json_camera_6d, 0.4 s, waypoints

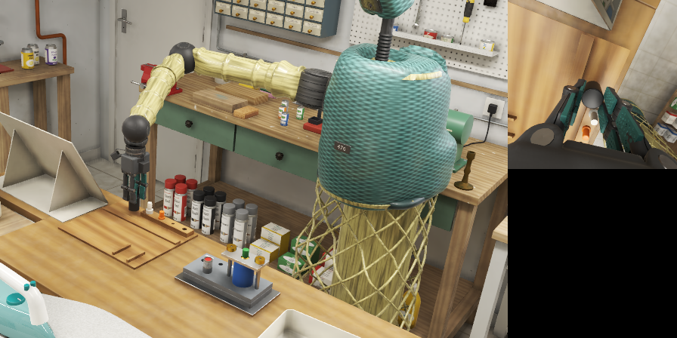R -392 84 2158, -9 91 40, 55 -28 78, 33. Camera 1042, 9 -91 -39
{"arm": {"position": [-0.392, 0.084, 2.158], "rotation": [-0.827, -0.292, 0.480, 0.554, -0.283, 0.783], "gripper": 0.033}}

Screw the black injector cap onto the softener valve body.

{"arm": {"position": [-0.379, 0.004, 2.116], "rotation": [-0.827, -0.294, 0.479, 0.554, -0.284, 0.782], "gripper": 0.027}}
